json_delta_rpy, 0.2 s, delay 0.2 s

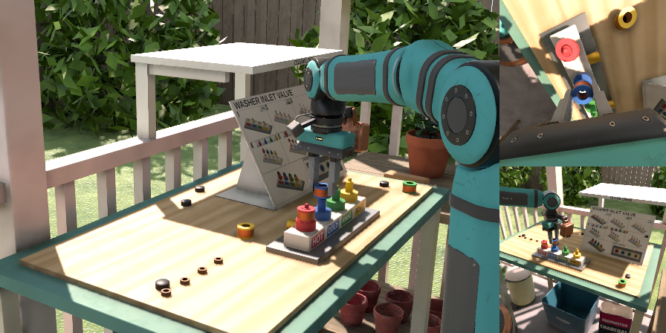R 605 -160 123, 0 0 -100, 94 33 0, 35. Base. Camera -384 609 517, 83 -49 -27, -51 -86 2

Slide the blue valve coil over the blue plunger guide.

{"arm": {"position": {"x": -0.4, "y": 0.2, "z": -11.4}, "grip": 0.29}}
